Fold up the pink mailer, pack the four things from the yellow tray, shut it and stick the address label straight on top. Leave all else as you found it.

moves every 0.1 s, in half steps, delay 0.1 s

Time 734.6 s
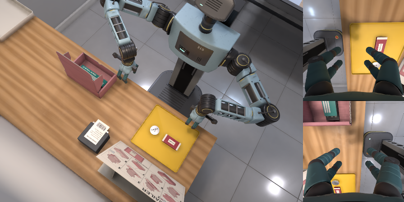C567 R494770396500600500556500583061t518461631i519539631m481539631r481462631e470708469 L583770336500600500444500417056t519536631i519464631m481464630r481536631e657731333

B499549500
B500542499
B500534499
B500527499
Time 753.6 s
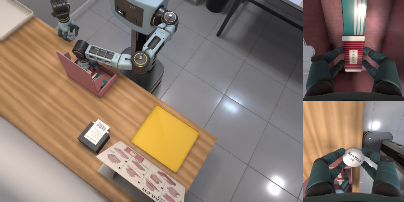C567 R407770456500600500556500583035t518474630i519526631m481526631r481474631e381709528 L433795414500600500444500417042t519529630i519471631m481471631r481529631e508738400

hold
hold
hold
L504500498
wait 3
Lt500493499i500512497m500510498r500489497
Lt500498499i500504499m500504499r500496499
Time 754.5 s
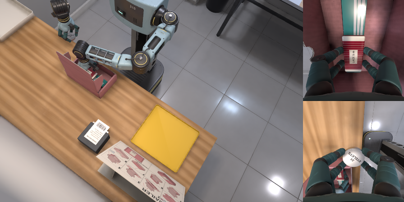C567 R407770456500600500556500583035t518474630i519526631m481526631r481474631e381709528 L434795414500600500444500417042t519529630i519470631m481470631r481529631e509739399

Lt500501500i500499500m500499500r500501500
Lt500503500i500497500m500497500r500503500
Lt500505500i500495500m500495500r500505500
Lt500507500i500493500m500493500r500507500
hold
Li500497500m500496500
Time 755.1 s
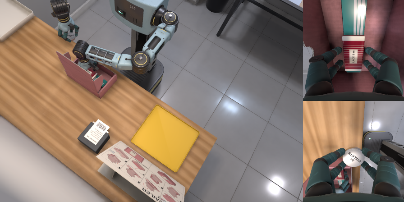C567 R407770456500600500556500583035t518474630i519526631m481526631r481474631e381709528 L434795414500600500444500417055t519536630i519465631m481465631r481535631e509739399

Lm500499500
hold
L503492501
L503454501
L506414504
L519390524
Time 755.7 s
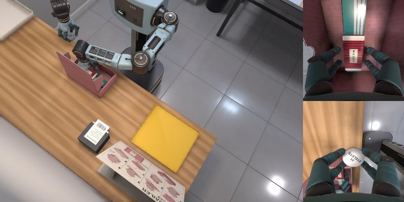C567 R407770456500600500556500583035t518474630i519526631m481526631r481474631e381709528 L434793414500600500444500417059t519538630i519463631m481462631r481538631e509738399

R509498496 L542394547
R539502474 L574418546
R574506449 L602442530
R601510426 L622462504
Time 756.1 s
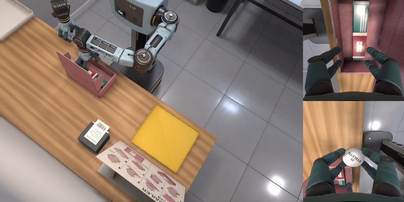C567 R408770455500600500556500583035t518474630i519526631m481526631r481474631e382708526 L438777419499600499444499417059t519538630i519463631m481462631r481538631e512731397

R614512416e531466371 L626474485
R618512414e543470368 L624484464
R617512417 L617490447
R617510419 L614494436
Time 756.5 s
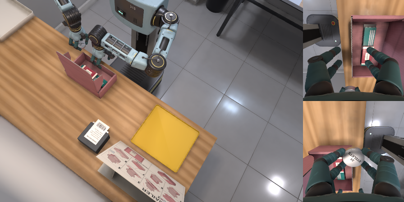C567 R425772443499600501556500583035t518474630i519526631m481526631r481474631e386703506 L458771418499600499444499417059t519538630i519463631m481462631r481538631e528730391

R615512418 L613494429
R608514412 L614496427
R598518405 L614496427
R582522393 L612496427
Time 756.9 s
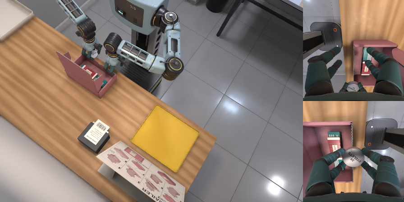C567 R443774429499600501556500583035t518474630i519526631m481526631r481474631e397701486 L476770407499600500444499417059t519538630i519463631m481462631r481538631e549730389

R561528384 L606496432
R519544387 L577496451
R483560401
R470574435
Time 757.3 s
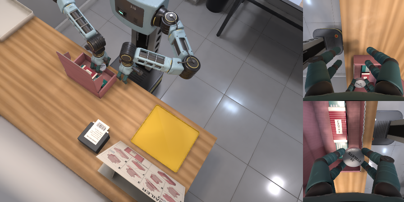C567 R455778411500600502556499583035t518474630i519526631m481526631r481474631e410707471 L493770396499600500444499417059t519538630i519463631m481462631r481538631e568731393

R475578467
R490564491
R498544501
R499528503
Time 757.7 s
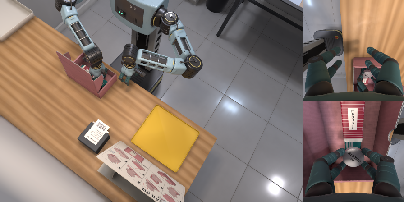C567 R451791402500600501556499583035t518474630i519526631m481526631r481474631e413716466 L495770395500600500444500417059t519538630i519463631m481462631r481538631e569731393

R499520503
R497514503
hold
hold
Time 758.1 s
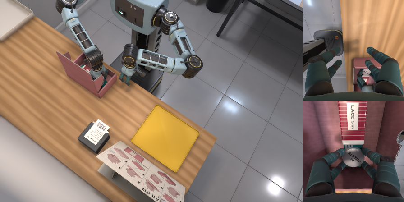C567 R451795402500600500556500583035t518474630i519526631m481526631r481474631e413718465 L495770395500600500444500417059t519538630i519463631m481462631r481538631e570731394

hold
R501498502
hold
hold
L497498503
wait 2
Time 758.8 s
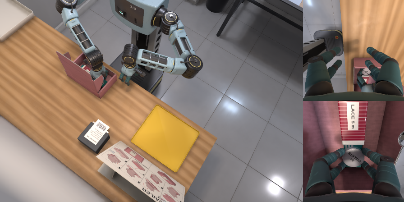C567 R451795402500600500556500583035t518474630i519526631m481526631r481474631e413718465 L495770395500600500444500417059t519538630i519463631m481462631r481538631e569731393

hold
hold
Rt500504499i500493498m500492498r500507498 Lt500512500i500488500m500488500r500512500
Rt500499500i500499500m500499500r500499500 Lt500524500i500476500m500476500r500524500
Rt500498500i500502500m500502500r500498500 Lt500526501i500473500m500473500r500527500
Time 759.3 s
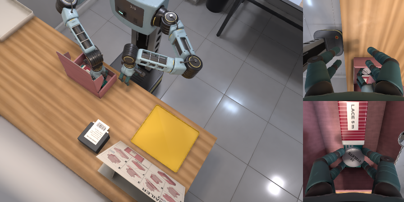C567 R451795402500600500556500583036t518474630i519526631m481526631r481474631e413718465 L495770395500600500444500417068t519543631i519458631m481458631r481542631e569731393

Rt500496500i500504500m500504500r500496500
Rt500493500i500508500m500508500r500493500
Rt500492500i500509500m500509500r500492500
Rt500495500i500506500m500506500r500495500
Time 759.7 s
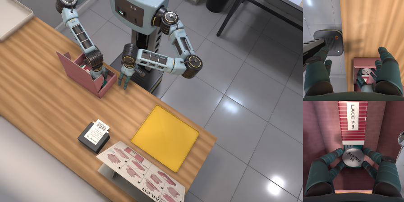C567 R451795402500600500556500583047t518468630i519531631m481531631r481469631e413718465 L495770395500600500444500417112t519566632i519435631m481435631r481566631e569731393

Li500499500
Rt500500501
hold
R499476503
R499434503
R509400516e498444516
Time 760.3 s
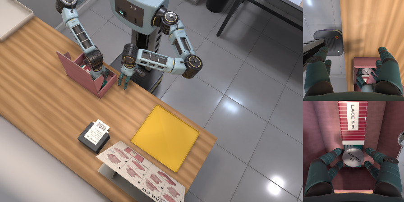C567 R451795402500600500556500583054t518465631i519535631m481535631r481465631e413717465 L495770395500600500444500417112t519566632i519434631m481434631r481566631e569731393

R526388541
R528404569 L491476508496500502500
R508432588 L475438513490500507500
R486456598 L459400520483500512500
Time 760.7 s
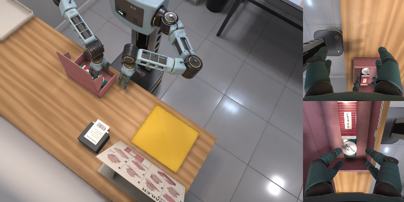C567 R454778407500600499556501583054t518465631i519535631m481535631r481465631e412707470 L495769395500600500444500417112t519566632i519434631m481434631r481566631e569730393

R470470602 L449378522480500513500e449442487
R448480597500492496500 L448384520481500512500e451428493
R416490584499478487500 L453404512485500511500e461424500
R387498571496466480500 L459428505487500510500e468440503
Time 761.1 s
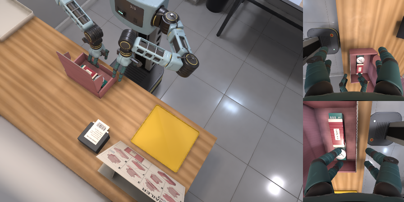C567 R450772422500600499555501584054t518465631i519535631m481535631r481465631e402701481 L487752397493599490445488418112t519566632i519434631m481434631r481566631e562723391

R368504563493458475500 L460440498488500507500e471450504
R363506561493456473500 L449440492487500510500e461450506
R363506561493454473500 L430430480483500512500e447446508
R364506563493454475500 L414420472479500516500e432446510
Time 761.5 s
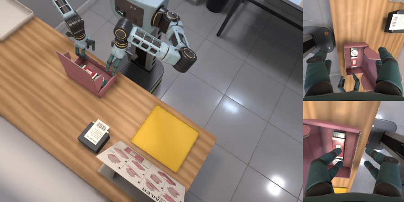C567 R431772433513599496536499593054t518465631i519535631m481535631r481465631e386707501 L480741397489598483445479419112t519566632i519434631m481434631r481566631e556713392

R363508561492454475500 L402414466477500517500
R383510546485450480500 L397416464475500517500
R422516516473446488500 L395420465475500517500
R458520490462440497500 L401436469477500517500
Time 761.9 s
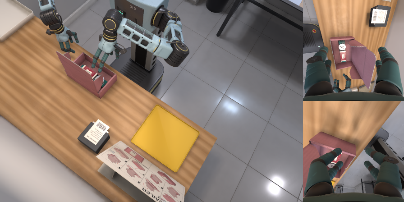C567 R409773442529596496511500599054t518465631i519535631m481535631r481465631e380716519 L465727391481594472447466422112t519566632i519434631m481434631r481566631e544704393

R482524473455438502500 L414458476481500512500
R488524468451436504500 L426482484485500511500
R490524467451436502500 L430494489489500509500
R489524465450438500500 L422498490489500509500
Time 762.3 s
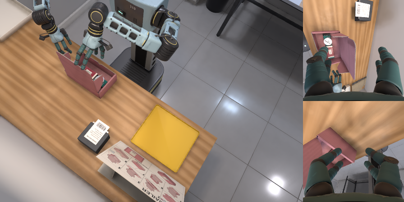C567 R403776439534593486476523594054t518465631i519535631m481535631r481465631e379721523 L449719387475589462450455426112t519566632i519434631m481434631r481566631e532700397

R489524465450438500500e498522501 L399498487487500510500
R489524465448438501500 L380500484483500512500
R489524465449438503500 L367500484481500512500
R490520472457448501500 L387500486483500512500
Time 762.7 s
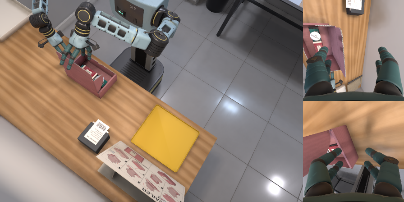C567 R402780432541587474446546570054t518465631i519535631m481535631r481465631e378725523 L433719384472586457452448429112t519566632i519434631m481434631r481566631e520699401

R495512483472468501500 L429500492
hold
hold
hold
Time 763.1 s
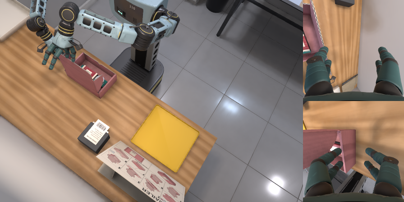C567 R400783429548582468432558546054t518465631i519535631m481535631r481465631e378728522 L418719382469581451455442432112t519566632i519434631m481434631r481566631e508699407

hold
hold
hold
R504498498
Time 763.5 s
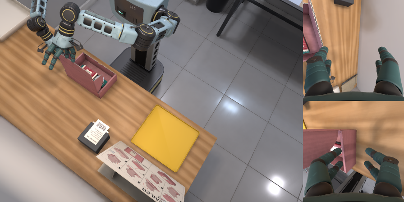C567 R400783429548582468432558546054t518465631i519535631m481535631r481465631e378729522 L418719382468581451455441433112t519566632i519434631m481434631r481566631e509699407

L506500499
hold
hold
R503500501
